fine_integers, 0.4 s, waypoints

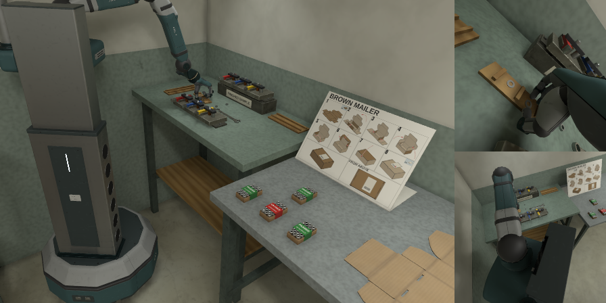R 385 -498 854, 1 -3 -100, 54 -84 3, 12, tips 17 28 107, 17 66 108, 7 44 74. Base. Camera -1338 -636 1536, 87 0 -50, 3 -100 4
38500,-49773,85389,29856,8663,8,1221,1738,2760,10654,1735,6608,10788,663,4354,7408,0,0,0

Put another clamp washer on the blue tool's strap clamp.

38504,-49774,85296,29859,8648,-16,338,1738,3258,10655,1773,5754,10800,663,4359,7424,-3,0,2
